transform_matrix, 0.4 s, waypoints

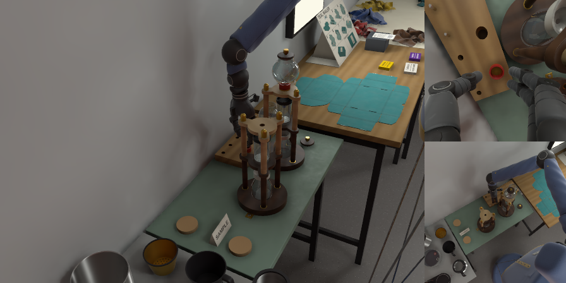R 763 -190 58, -5 -7 -100, -90 44 2, 53, tips 0 -38 177, 15 37 178, -15 37 178. Base. Camera 164 998 946, 44 -70 -56, -87 -50 -7
matrix: -0.441 -0.896 -0.050 0.763 -0.894 0.443 -0.066 -0.190 0.082 0.015 -0.997 0.058; gripper: 0.053; thumb: 0.000 -0.038 0.177; index: 0.015 0.037 0.178; middle: -0.015 0.037 0.178
base: 0.000 0.000 0.000

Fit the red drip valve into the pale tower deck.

matrix: -0.442 -0.896 -0.038 0.761 -0.894 0.444 -0.069 -0.188 0.079 0.003 -0.997 0.012; thumb: 0.000 -0.038 0.176
